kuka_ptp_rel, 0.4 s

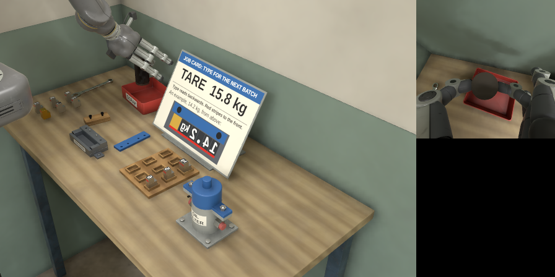R joints -37 48 -22 115 5 -20 120, 688 152 143, 64 2 -77, 4 -100 0, 44, tips 0 -37 160, 30 102 173, 0 30 160, -30 97 176. Torso joints 928. Base. Camera -291 -983 818, 63 54 -56, 65 -76 0

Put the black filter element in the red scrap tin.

PTP_REL {A1 0.69, A2 4.89, A3 0.92, A4 -1.74, A5 1.94, A6 -3.51, A7 1.27}
GRIP(28.6)
